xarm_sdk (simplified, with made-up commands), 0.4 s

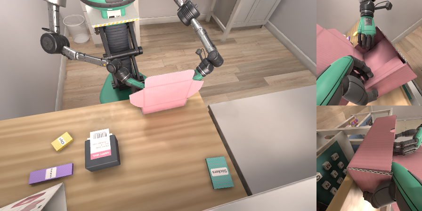R 550 -19 768, 69 -15 -70, 21 98 0, 6, tips 13 34 124, 20 53 124, 4 56 124, -13 56 122, -28 56 110. L 578 190 813, 8 -15 -98, 6 99 -15, 30, tips 15 -23 124, 21 -67 125, 5 -69 126, -12 -66 122, -28 -68 109. Base. Camera 980 -136 1447, -48 24 -84, 37 93 5
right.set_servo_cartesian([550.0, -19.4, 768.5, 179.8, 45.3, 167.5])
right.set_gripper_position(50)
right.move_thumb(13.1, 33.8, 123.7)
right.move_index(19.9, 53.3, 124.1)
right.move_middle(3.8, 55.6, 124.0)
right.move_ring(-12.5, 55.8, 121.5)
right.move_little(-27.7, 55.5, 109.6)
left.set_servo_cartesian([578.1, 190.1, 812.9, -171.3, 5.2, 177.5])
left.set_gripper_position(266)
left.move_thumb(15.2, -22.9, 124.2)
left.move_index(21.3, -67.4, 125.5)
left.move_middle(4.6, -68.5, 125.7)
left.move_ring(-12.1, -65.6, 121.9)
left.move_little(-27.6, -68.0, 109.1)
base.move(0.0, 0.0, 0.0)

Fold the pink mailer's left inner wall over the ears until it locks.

right.set_servo_cartesian([550.2, -20.9, 756.1, 180.2, 45.2, 167.6])
right.set_gripper_position(0)
right.move_thumb(16.3, 46.2, 119.8)
right.move_index(20.5, 49.6, 122.4)
right.move_middle(4.2, 54.9, 123.5)
right.move_ring(-12.2, 53.4, 121.0)
right.move_little(-27.2, 54.3, 109.0)
left.set_servo_cartesian([583.9, 197.1, 780.7, -179.4, 5.2, 177.5])
left.set_gripper_position(175)
left.move_thumb(15.3, -31.5, 122.6)
left.move_index(21.3, -64.3, 124.7)
left.move_middle(4.6, -66.9, 124.8)
left.move_ring(-12.1, -62.6, 120.8)
left.move_little(-27.6, -66.0, 109.1)
